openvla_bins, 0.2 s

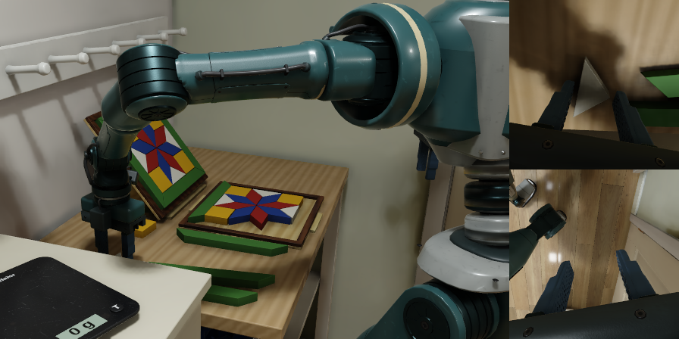R 408 1 1370, -5 94 34, -7 -35 94, 52. L -261 168 1081, -4 94 35, 90 19 -40, 47. Base. Camera 567, 4 -94 -35

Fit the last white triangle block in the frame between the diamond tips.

128 128 128 128 128 128 120 128 128 128 128 128 128 81 128 128 128
